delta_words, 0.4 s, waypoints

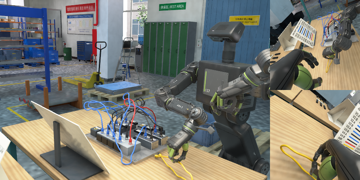R 193 537 961, -4 100 -3, -89 -5 -46, 0, tips 17 36 107, 19 51 108, 7 45 63, -10 43 56, -22 42 51. L 329 260 828, 8 97 22, 93 0 -36, 34, tips 15 -23 124, 24 -71 125, 6 -71 125, -10 -41 66, -21 -39 60. Base. Camera 612, 1 23 97, 100 -3 0

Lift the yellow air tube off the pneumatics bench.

R left 1 up 11 away 4 ccw 2 tipleft 1 open 1t501507496i501493496m500500501r500500500l500500500 L right 0 close 1t500500500r500500500l500500500 B500500500
